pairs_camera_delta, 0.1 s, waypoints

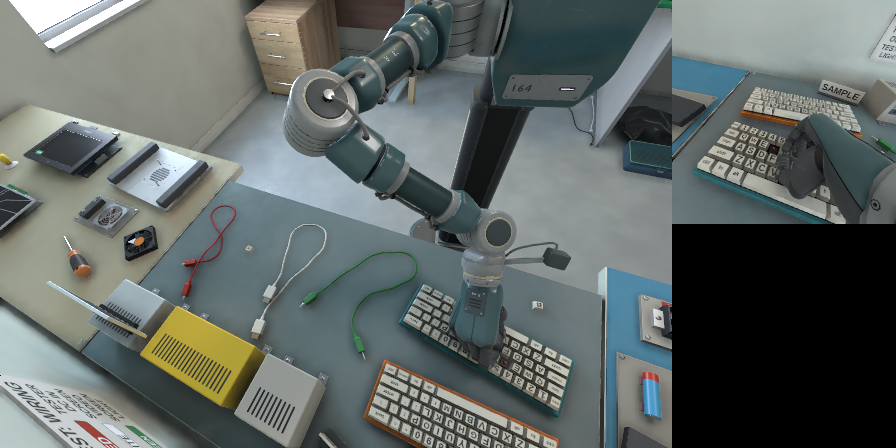R 280 225 548, 45 74 49, -58 67 -47, 0, tips 18 39 106, 18 57 108, 7 43 74, -10 40 66, -21 39 59. Base. Camera 629, -12 -58 -80

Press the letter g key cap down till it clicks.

position x=+4 y=-10 z=-6 rotation rx=+0.8 ry=+0.2 rz=-0.2 grip=+16 thumb thumb_x=-2 thumb_y=-17 thumb_z=+3 index index_x=-1 index_y=+8 index_z=-1 middle middle_x=+0 middle_y=+0 middle_z=-1 ring ring_x=-1 ring_y=+0 ring_z=+0 little little_x=+0 little_y=+0 little_z=-1 | base forward=+0 left=-1 turn_left=+0.0
